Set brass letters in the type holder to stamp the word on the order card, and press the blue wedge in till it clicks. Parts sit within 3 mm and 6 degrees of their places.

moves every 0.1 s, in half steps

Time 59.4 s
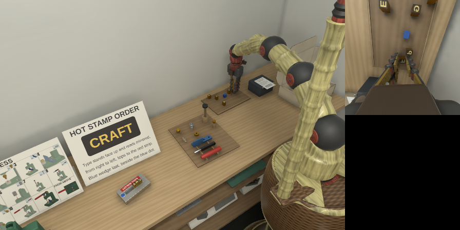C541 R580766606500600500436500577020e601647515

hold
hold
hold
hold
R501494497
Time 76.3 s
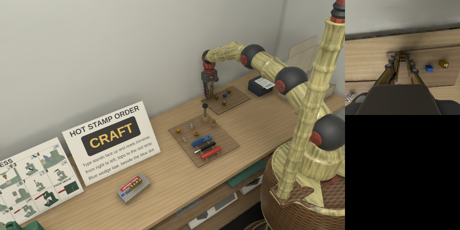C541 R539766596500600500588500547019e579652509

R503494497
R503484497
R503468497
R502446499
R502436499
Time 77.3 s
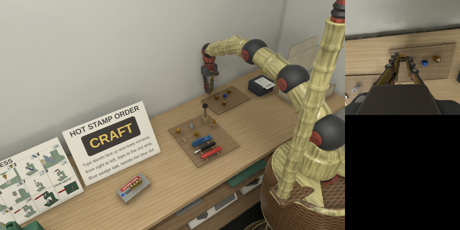C541 R538756596500600500588500547019e580645507

hold
hold
hold
R504496498
hold
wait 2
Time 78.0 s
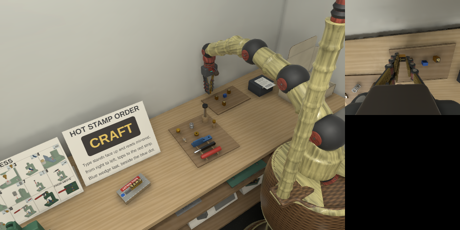C541 R539755596500600500588500547019e580645507

R498476490
R492454482501502502500
R482422466501506502500
R472404449500510500500
R457400433499514498500
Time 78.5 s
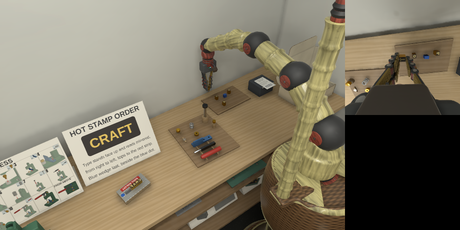C541 R535743590499600501590500543019e580632501

R446414418499518498500
R439436406499522498500
R434454400499524498500
R432474394497524499500
R429486393497524499500
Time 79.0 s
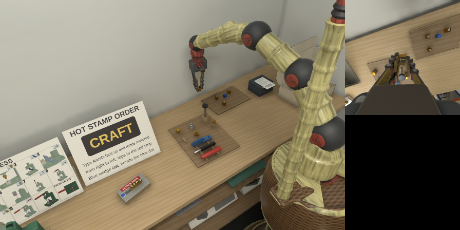C541 R519728566501600501597498526019e573616486

R430494390497526499500
R430494390500526500500
R430494390500524500500
R430494390500524500500
R431496392497524499500
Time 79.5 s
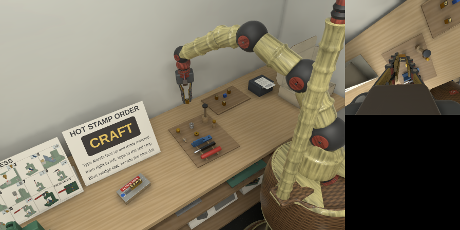C541 R500728538503600501600497503019e565609471

R429496393497524499500
R429496393497524499500
R430496390500524500500
R430496390500524500500
R431496392500524500500
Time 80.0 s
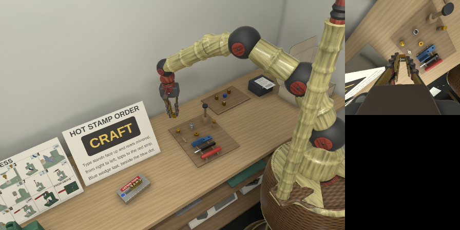C541 R481728510505600500598496482019e556608458

R429496393498524501500
R429496393498524501500
R431496392498526501500
R431494392498526501500
R431496392498524501500
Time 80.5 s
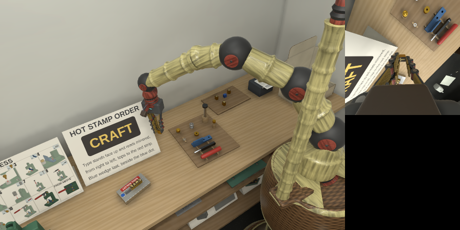C541 R462728482505600498592495460019e546611446

R429496393498524501500
R429496393498524501500
R429496391498524501500
R430496390498524501500
R431498392500524500500
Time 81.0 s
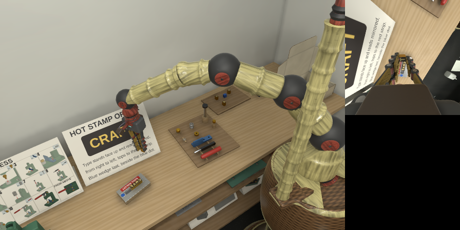C541 R443728454506600496581493441019e535618434

R430508395500524500500
R433526398498522501500
R443554411498520501500
R454578426498516501500
R473596451
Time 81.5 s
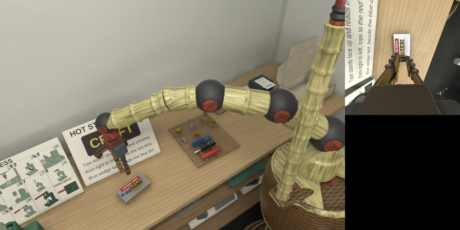C541 R426738430507600495568492427019e522636423

R487596473499504503500
R499574492
R504544500
R505518502
R505506502
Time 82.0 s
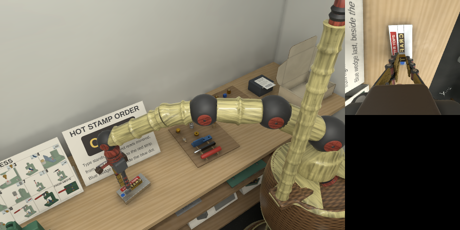C541 R424755427506600494567492426019e519647422

R504500500
hold
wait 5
R504496500
hold
hold
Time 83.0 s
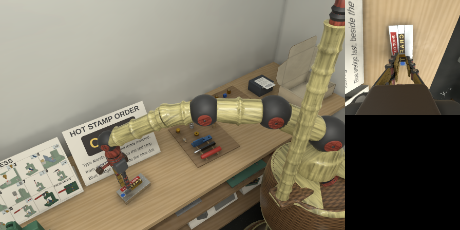C541 R424756427506600494567492426019e519647422

hold
R504504498
R503514497
R503520497498502501500
R502516499
R504512500
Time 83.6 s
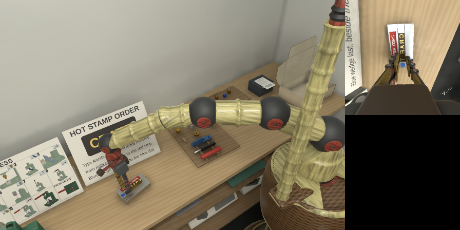C541 R424760427506600494566491426019e518650422

R506510498501500502500
R505510496504500505500
R506508498508500508500
R508504499507498506500
R509498501
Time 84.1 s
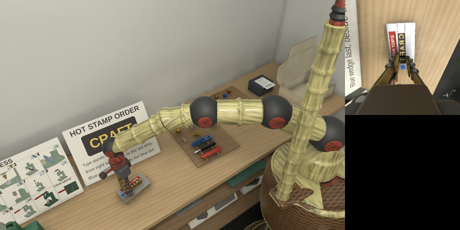C541 R425764426502600497567497426019e519648421

R509498501503500503500
R509498501504500505500
hold
hold
hold
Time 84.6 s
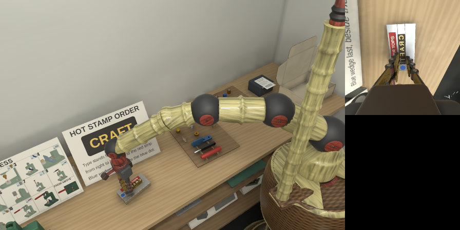C541 R425764427499600499567500426019e520646420

R504496500502502499512
hold
hold
hold
hold
